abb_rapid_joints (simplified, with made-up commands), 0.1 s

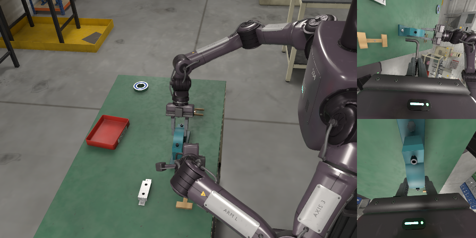R joints 63 43 -83 65 -63 13 19, 546 -211 103, 0 45 -89, -100 0 0, 40. L joints 26 39 -31 103 -68 -1 123, 463 36 240, 9 -81 -58, 2 -58 81, 6. Torso joints 910. Base. Camera 352 802 1076, 14 -74 -66, -99 -15 -4
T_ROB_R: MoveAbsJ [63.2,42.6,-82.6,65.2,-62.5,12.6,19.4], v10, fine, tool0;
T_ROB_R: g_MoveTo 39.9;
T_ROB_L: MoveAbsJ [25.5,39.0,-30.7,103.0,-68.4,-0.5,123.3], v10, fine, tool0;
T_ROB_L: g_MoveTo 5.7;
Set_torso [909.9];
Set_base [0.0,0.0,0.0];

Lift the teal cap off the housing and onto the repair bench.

T_ROB_R: MoveAbsJ [64.5,44.4,-81.4,68.6,-64.5,12.1,21.1], v150, fine, tool0;
T_ROB_R: g_MoveTo 29.8;
T_ROB_L: MoveAbsJ [25.2,39.2,-30.5,103.4,-68.3,-0.5,123.3], v20, fine, tool0;
T_ROB_L: g_MoveTo 0.0;
Set_base [0.0,0.1,0.0];
